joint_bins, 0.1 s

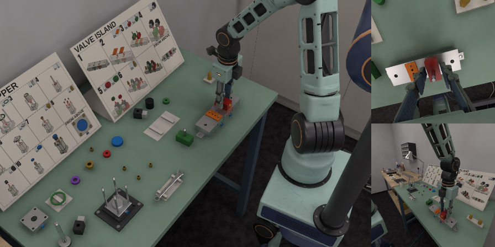R joints 57 27 27 121 -21 36 -5, 371 -222 67, 0 0 -100, -15 -99 0, 38. Torso joints 430. Base. Camera 8 765 1115, 31 -59 -75, -89 -46 0

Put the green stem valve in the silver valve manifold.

128 128 128 128 128 128 128 82 128 128 128 128
